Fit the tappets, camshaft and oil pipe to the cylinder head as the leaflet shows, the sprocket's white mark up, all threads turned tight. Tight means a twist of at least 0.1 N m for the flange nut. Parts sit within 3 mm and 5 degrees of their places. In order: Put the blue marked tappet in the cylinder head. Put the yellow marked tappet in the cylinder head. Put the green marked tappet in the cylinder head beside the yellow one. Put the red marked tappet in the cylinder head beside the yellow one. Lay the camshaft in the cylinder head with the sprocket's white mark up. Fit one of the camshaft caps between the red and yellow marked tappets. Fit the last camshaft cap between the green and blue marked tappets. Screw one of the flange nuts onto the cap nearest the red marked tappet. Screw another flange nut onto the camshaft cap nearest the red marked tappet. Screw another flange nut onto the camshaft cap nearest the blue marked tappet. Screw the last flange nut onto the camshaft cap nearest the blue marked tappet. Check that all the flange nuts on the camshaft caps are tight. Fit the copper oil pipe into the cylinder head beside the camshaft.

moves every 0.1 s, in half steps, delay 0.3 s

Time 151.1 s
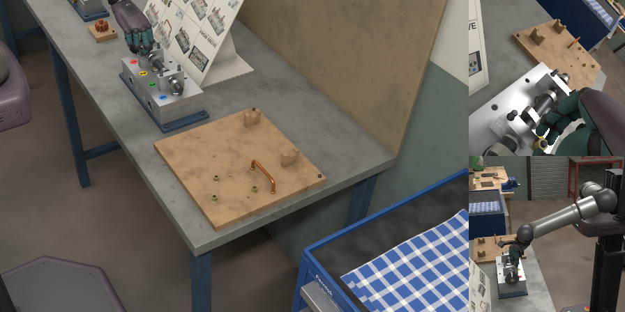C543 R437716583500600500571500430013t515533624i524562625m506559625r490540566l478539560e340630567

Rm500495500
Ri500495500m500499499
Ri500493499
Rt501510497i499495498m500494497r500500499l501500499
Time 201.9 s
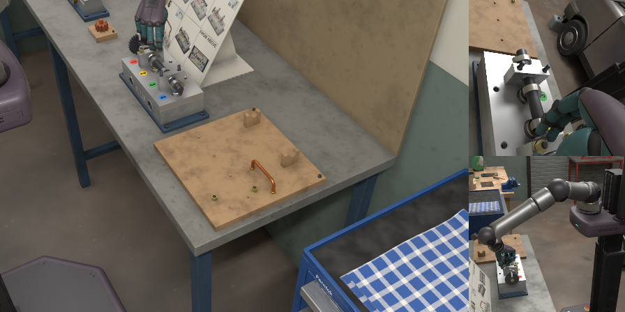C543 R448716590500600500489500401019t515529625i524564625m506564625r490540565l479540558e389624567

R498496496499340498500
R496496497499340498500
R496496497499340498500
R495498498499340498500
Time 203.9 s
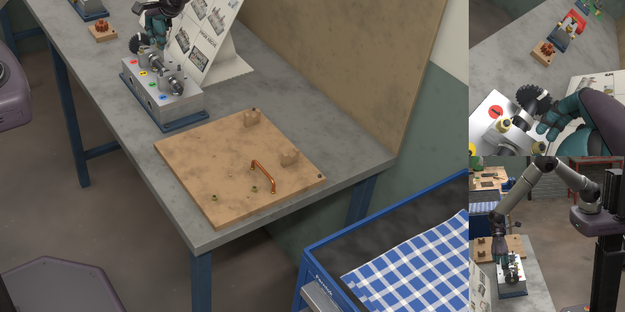C543 R448715591501600501437500578021t515528625i524565626m506564625r490540566l479540559e410599545

R501498493498342501500
R502498495498352501500i500499499
R501498497498394501500
R501498497498438501500
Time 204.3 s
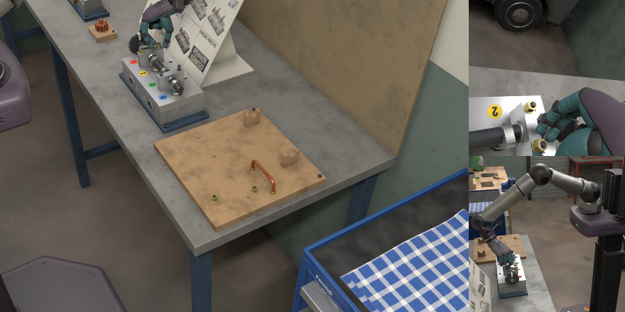C543 R448715590501600501400501505020t515529625i524565626m506564625r490540566l479540559e415613551

R501498497
Rt500506500i500497501m500496501
hold
Rt500506500i500495500m500495500
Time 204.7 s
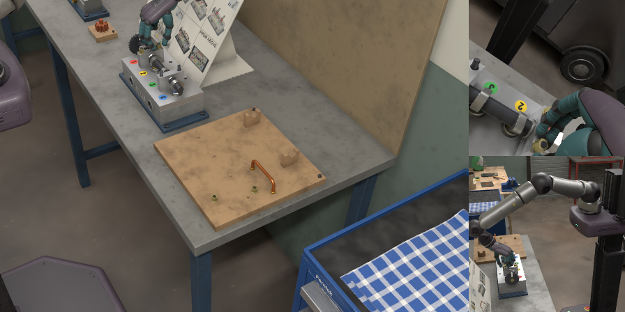C543 R448715590500600500412500452020t515529625i524564625m506564625r490540566l479540559e412621557

Rt500505500i500493500m500494500
Rt500500499m500494500
Rt500500499i500494499m500497499
Rt501508498i499497499m500498498
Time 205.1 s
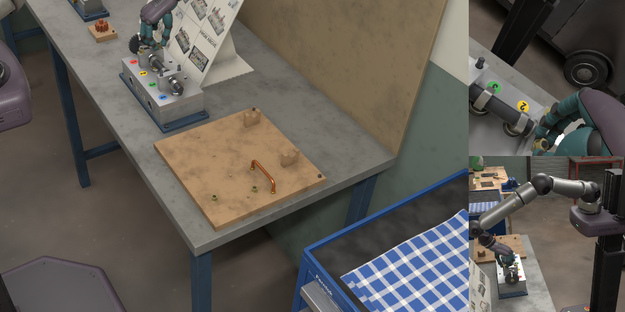C543 R448715590500600500414500450010t515534625i524559626m506559626r490540566l479540559e411622557

Rt501515496i499496498m500496497r500500498l500500498
Rt502519494i498495497m500493496r500500497
Rt502514496i499495498m500493497l501500497
R498498496500510500500r500500497
R498498496500546500500r500500497l501501498
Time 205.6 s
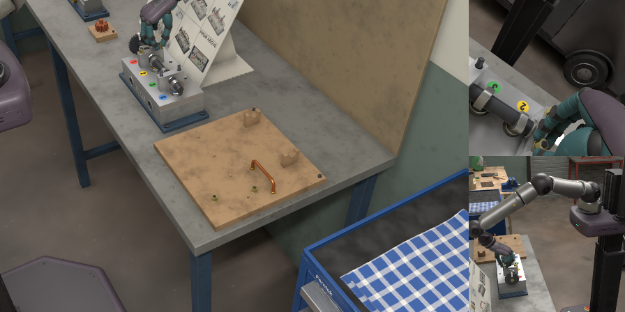C543 R448715590500600500413500450006t515535625i524556626m506557626r490540566l479540559e411622557

R498498496500588500500t502515495i498494498m499492496r500500497l500500498
R498498496500622500500t502517494i498493497r500500497l500500498
R498498496500638500500t502518493m499491495l500500498
R499498498500644500500m500491496r500501497l500501498
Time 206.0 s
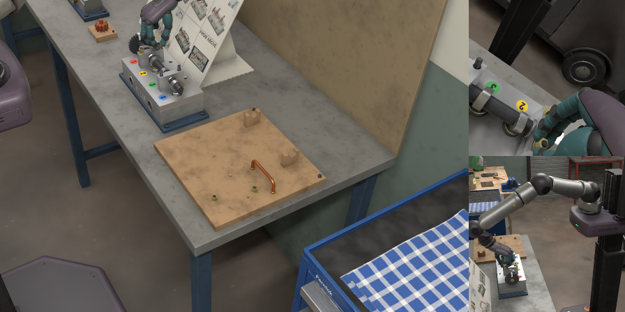C543 R448715590500600500411500455005t515536625i524556625m507557626r490540561l479540556e412622557

R499498498500646500500l500501498
R499498498502648499500
R499498498502648499500r499501499l500501499
R499498498502648499500
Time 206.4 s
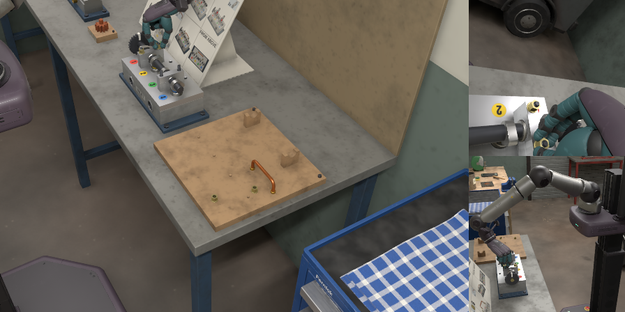C543 R448716590500600500402500519004t515536624i524555625m506557625r491540558l479540553e414613552

R499498498500648500500
R499498498500648500500t501518494r500502499
R500498500500646500500
R501496497500646500500
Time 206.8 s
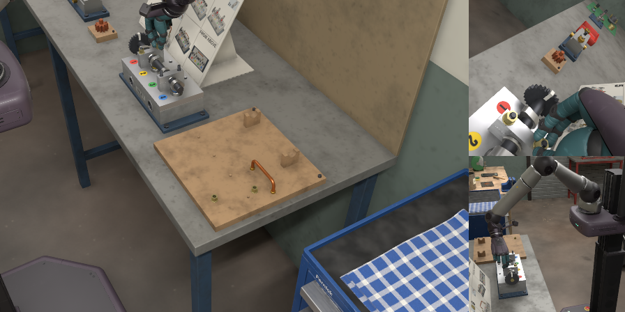C543 R448716590500600500443500582005t516536624i524555625m506556625r490542557l478542551e410601547

R500498496500646500500e406470518
R500498496498648501500
R499498494498648501500t505520493i499496498m499493496
R499498494500648500500t509521493i499495499
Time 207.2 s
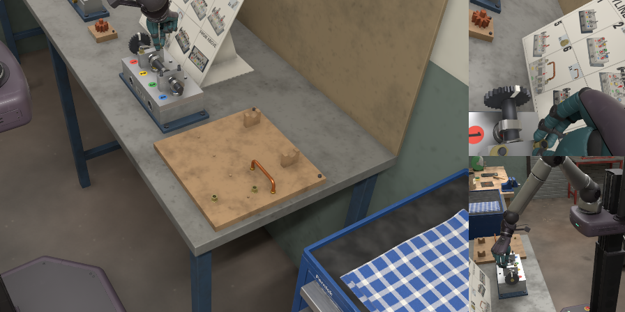C543 R448716590500600501516499599005t515535625i524554625m506555625r490543556l478542551e401591544

R499498494500648500500
R495498498502646499500t513518494i498493498m500497499e384558558
R496498502500646500500i497491496m500497499
R496498502499646498500
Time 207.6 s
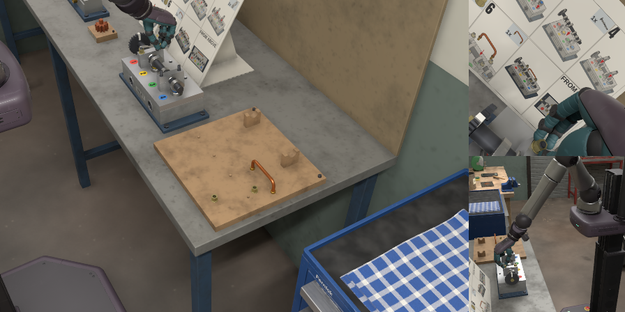C543 R449716590500600500581500559001t508538624i524555625m506552623r490543556l478542551e383591551

R497498504499646498500
R497498504499646498500
R497498504499644498500t514517494
R498498501498634501500
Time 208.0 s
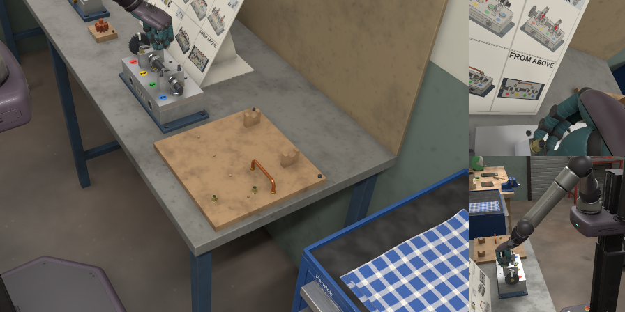C543 R448716589499600500599501486000t509539623i524556625m506551623r490543556l478542551e368600559

R502498499498622501500t516516494i496490496
R504498494498606501500
R504500491498592501500t512515495i494487495m501495498
R503500487498578501500t504514495i494490497m501495498
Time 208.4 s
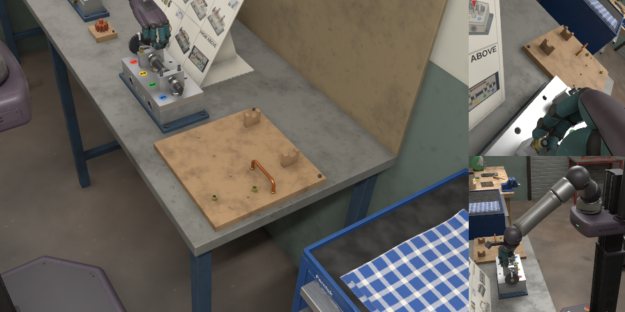C543 R448716590501600501563500423000t510540623i527557626m505551623r490543556l478542551e371612565

R502498486498564501500i494491497m500495498
R502500486496544502500t496505498i494496498m501498499r500499502l500499501
Rt496494500i497503499m501505500r500498506l501499503
R501498488498512501500t496489501i499510500m501512502r500499506l501498505
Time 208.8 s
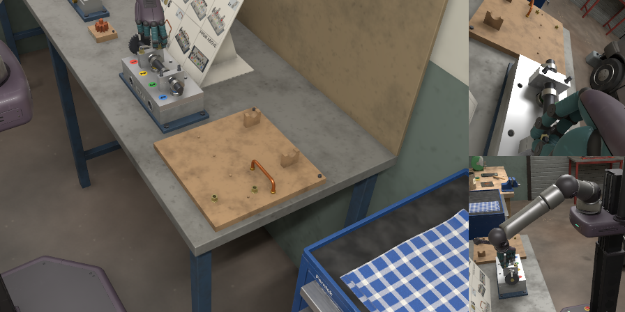C543 R448716591501600501522501403000t520543623i528556626m505554624r490543556l478542551e381619568

Rt495489501i499510501m501513503r500499504l500499504
R502498495t496492500i499507500m502510502r500500502
Ri499502500m501503500r500500502l500500502
Rt500499500m501500500r500500502
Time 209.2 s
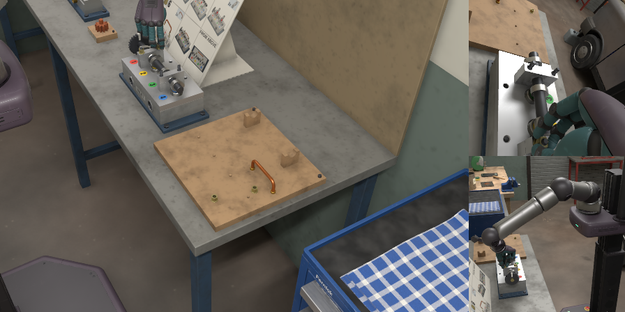C543 R448716590500600500499500400008t518535624i525559625m505557624r490541561l479540554e385622568

Rt501501500m500498500r500500502l500500502
Rt501502500
Rr500499501
Rm500497499r500499501l501500501
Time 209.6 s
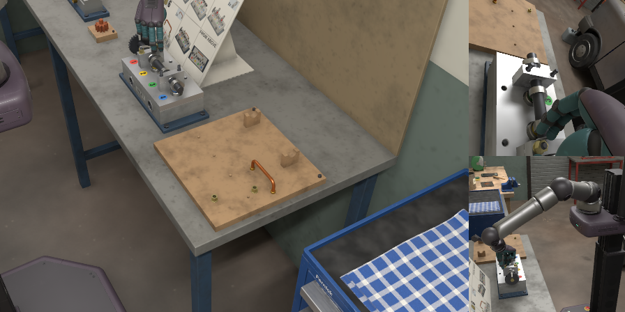C543 R448716590500600500498500400023t514528624i523565625m507566626r490541564l478540558e386622568

hold
Rl501499501
Rm499496498
R499498498500492500500
R499498498500458500500m499495498
R499498498500422500500
R496498497500392500500
R496498497500386500500
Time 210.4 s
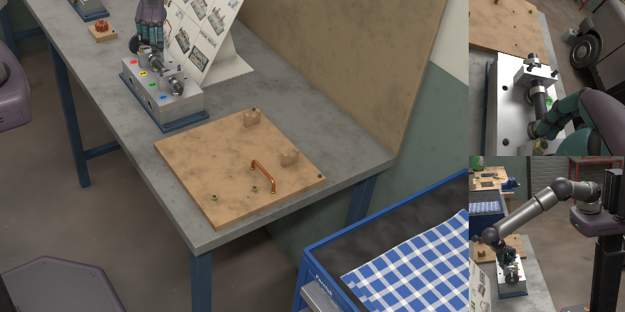C543 R448716590500600500500500400021t515529624i523565625m506566626r490540566l479539560e386622568

R498496496500414500500m500499500
Rm500502501
R500498496
Rt500504500i500496500m500497501
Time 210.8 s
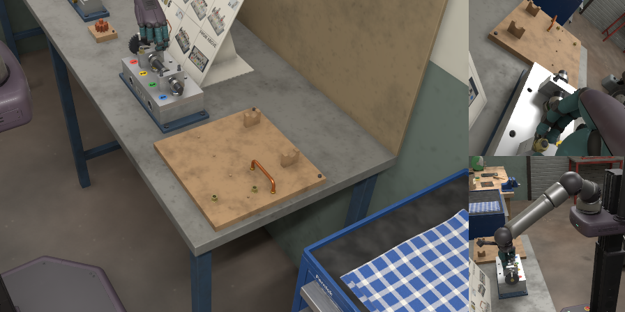C543 R448716590500600500549500413019t515529624i523565625m506562624r490540566l479539560e376616567

hold
R498498496500498500500t500504500i500495500m500495500
Rt500504500i500495500m500494500
Rt500504500i500495500
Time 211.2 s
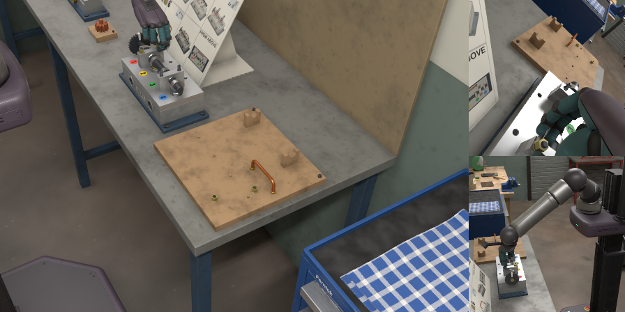C543 R448716590500600500561500421016t515531624i523562625m506561626r490540566l479539560e372612566

Rt500499500i500495500m500500499
Rt500502499i500499499m500497498
Rt501512496i499496498m500493497r500500499l500500499
Rt502520493i498493497m500489496r500500497l500500497
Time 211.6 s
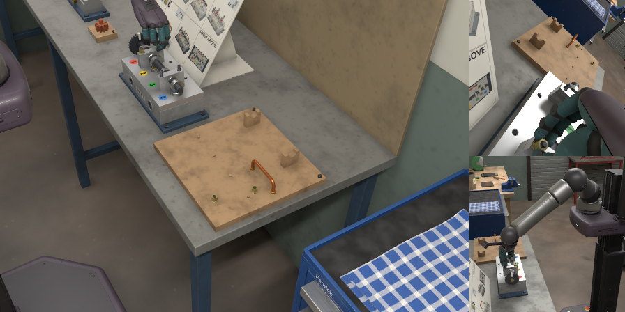C543 R448716590500600500561500421009t515533625i524557626m506557627r490540566l479539560e372612566

Rl501500497
R499498498500504500500m499489495r500500497
R499500498500520500500t501518494r500500497l501501497
R499500498502538499500
